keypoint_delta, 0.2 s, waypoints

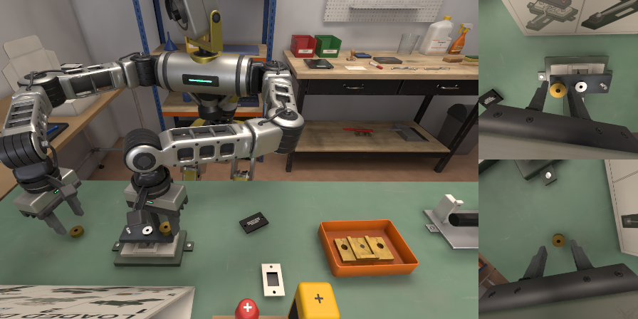R -411 466 368, 0 100 0, -21 0 -98, 46. L -164 442 332, 0 100 0, -97 0 25, 38. Base. Camera 1384, 0 60 80, 100 0 0

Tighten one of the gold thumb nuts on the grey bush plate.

R500500500 L500500500500500472500500528
